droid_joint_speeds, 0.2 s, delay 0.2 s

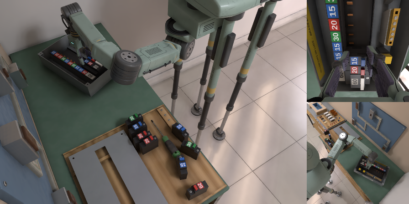R joints -25 110 79 110 68 93 -18, 591 -249 91, 0 0 -100, -94 -33 0, 39. Torso joints 560. Base. Camera 792 680 923, -32 -51 -80, -84 54 -1

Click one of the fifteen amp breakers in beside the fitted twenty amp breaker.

[0.00, 0.00, 0.00, 0.00, 0.00, 0.00, 0.00, 0.55, 0.000, 0.000, 0.000, 0.00]
